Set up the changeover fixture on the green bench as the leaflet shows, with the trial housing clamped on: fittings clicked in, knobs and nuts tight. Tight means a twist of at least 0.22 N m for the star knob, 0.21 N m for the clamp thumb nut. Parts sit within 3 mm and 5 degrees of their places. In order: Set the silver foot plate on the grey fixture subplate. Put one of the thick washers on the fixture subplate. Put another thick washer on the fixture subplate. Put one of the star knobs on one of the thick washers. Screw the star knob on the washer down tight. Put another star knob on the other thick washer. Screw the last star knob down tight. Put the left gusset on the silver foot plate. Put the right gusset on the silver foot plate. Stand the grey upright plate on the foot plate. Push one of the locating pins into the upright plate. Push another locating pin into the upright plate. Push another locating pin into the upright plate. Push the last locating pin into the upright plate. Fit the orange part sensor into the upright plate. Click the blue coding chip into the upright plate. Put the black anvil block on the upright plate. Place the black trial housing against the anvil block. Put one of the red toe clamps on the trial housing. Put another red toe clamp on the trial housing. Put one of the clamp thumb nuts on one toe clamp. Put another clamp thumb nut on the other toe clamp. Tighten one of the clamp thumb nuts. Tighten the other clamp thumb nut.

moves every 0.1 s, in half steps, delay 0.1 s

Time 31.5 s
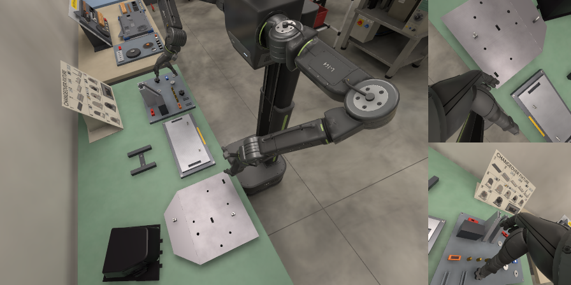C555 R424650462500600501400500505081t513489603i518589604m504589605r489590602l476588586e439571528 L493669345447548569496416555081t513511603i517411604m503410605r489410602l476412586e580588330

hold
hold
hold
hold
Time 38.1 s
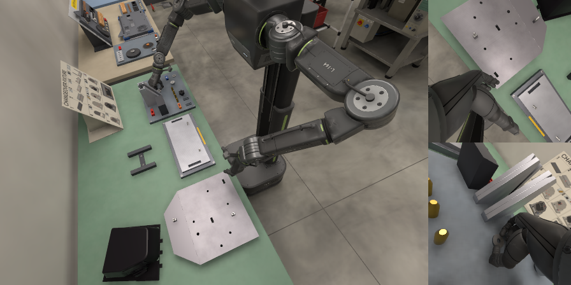C555 R392701494500600500438500421012t514522590i515555591m505537561r492533554l482533549e451607544 L494669345447548569496417555081t513511603i517411604m503410605r489410602l476412586e580588330

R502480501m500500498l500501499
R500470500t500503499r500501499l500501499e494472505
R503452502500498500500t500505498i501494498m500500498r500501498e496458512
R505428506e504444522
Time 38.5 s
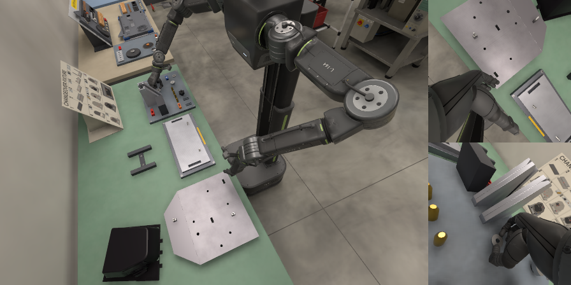C555 R392698494500600500438500421011t515522591i515555592m505537559r492534553l482534547e450605545 L493669345447548569496417555081t513511603i517411604m503410605r489410602l476412586e580588330

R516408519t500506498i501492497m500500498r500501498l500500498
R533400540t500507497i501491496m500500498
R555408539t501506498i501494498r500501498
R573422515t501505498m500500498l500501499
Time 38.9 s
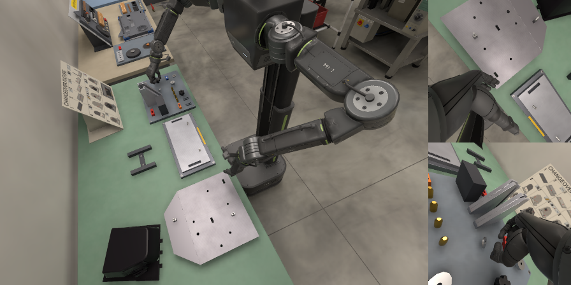C555 R395683498499600500439500421002t515528588i516547589m505537556r492535550l482534545e453595551 L493669345447548569496417555081t513511603i517411604m503410605r489410602l476412586e581588330

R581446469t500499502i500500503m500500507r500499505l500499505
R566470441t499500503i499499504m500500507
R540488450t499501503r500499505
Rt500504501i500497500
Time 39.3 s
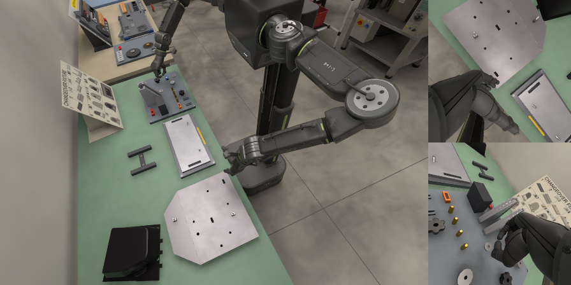C555 R407675494500600500439500421000t515530590i516545592m505536562r492534554l482533549e462591559 L494668345447548569496417555081t513511603i517411604m503410605r489410602l476412586e580588330

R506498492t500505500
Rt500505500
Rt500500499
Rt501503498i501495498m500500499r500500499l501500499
